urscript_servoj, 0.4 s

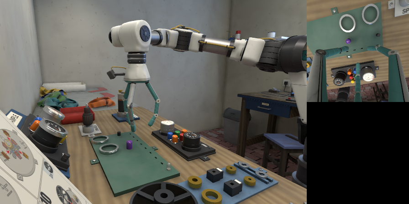R joints 113 41 -109 80 -76 85 -21, 614 -201 926, -1 0 -100, -54 -84 1, 69, tips 0 -41 200, 36 21 199, -35 21 199. Torso joints 277. Camera 746 387 1126, -30 -93 -20, -95 30 1
servoj([1.9698, 0.7211, -1.9096, 1.4005, -1.3264, 1.4874, -0.3735])
rq_move(154)
set_thumb([0.000, -0.041, 0.200])
set_index([0.036, 0.021, 0.199])
set_middle([-0.035, 0.021, 0.199])
set_torso([0.277])

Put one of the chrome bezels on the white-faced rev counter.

servoj([1.8673, 0.5041, -1.8721, 1.0115, -1.3203, 1.4867, -0.7586])
set_middle([-0.036, 0.021, 0.199])
